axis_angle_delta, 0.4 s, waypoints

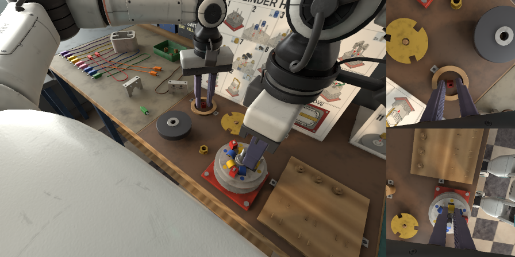R 337 62 955, 0 0 -100, -100 1 0, 13. L 484 280 871, 0 0 -100, -75 66 0, 24. Base. Camera 130 47 1252, 50 39 -77, 61 -79 0

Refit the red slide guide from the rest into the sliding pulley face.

right position: 0.0 0.0 -1.0; rotation: 0.25 -0.92 0.30 0.1; gripper: 1.0
left position: 0.0 0.0 0.0
base: 0.0 0.0 0.0
